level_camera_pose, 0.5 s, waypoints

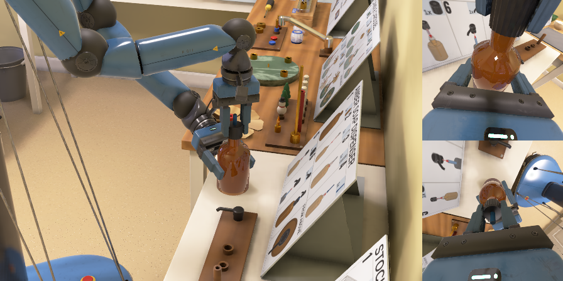R 62 666 1189, 0 100 0, -96 0 -27, 36. L 66 769 1185, 53 34 -78, -83 0 -56, 80. Base. Camera 831, 1 51 86, 100 -1 0
R516667547500600500404500473036 L516692546553534422417500444080 B500500500

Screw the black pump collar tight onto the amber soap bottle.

R516668547500600500400500492030 L516692546553534422418500443070
